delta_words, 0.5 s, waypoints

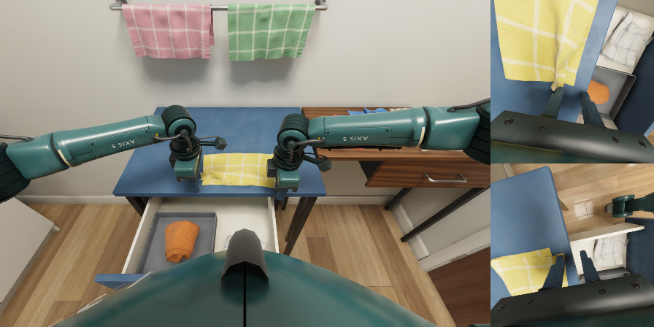R 97 475 327, -1 100 1, 0 1 -100, 30. L -143 474 355, 0 100 0, 1 0 -100, 34. Base. Head 0 48. Camera 666, 0 74 67, 100 0 0

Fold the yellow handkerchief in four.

R down 3 tipaway 0 L down 4 B500500500 E500500
